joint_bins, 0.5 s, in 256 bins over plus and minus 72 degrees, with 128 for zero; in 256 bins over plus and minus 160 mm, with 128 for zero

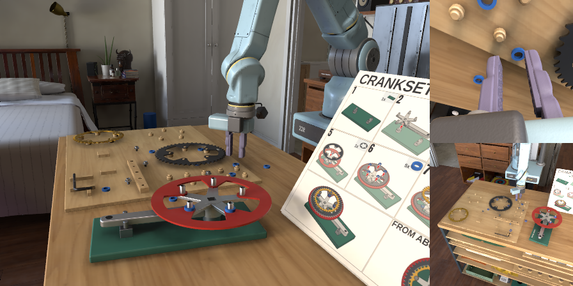R joints -16 41 -2 124 1 17 -38, 466 105 882, 1 0 -100, 68 -73 0, 22. Torso joints 581. Base. Camera 822 866 1156, -34 -89 -29, -93 35 1

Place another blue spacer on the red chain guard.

132 130 129 131 132 121 131 77 128 128 128 128
